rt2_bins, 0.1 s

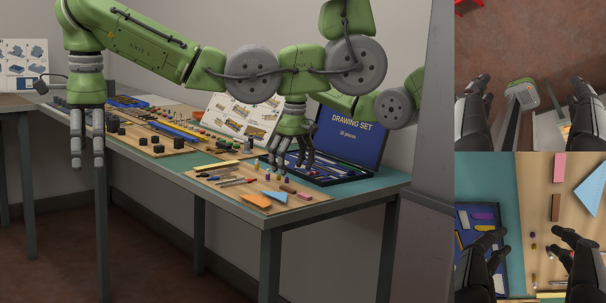R 504 -105 51, 0 0 -100, -3 100 0, 73, tips 18 -45 148, 18 43 148, -18 43 148, -18 -43 148. L 320 532 217, 0 0 -100, 92 -38 0, 126, tips 18 74 147, 18 -74 147, -18 -74 147, -18 74 147. Base. Camera -635 862 495, 80 -53 -26, -55 -84 3

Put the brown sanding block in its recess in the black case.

0 128 128 128 128 128 128 1 128 126 128 128 130 128 128 130 128 128 126 128 128 128 128 128 128 128 0 128 128 128 128 128 128 128 128 128 128 128 128 128 128 128
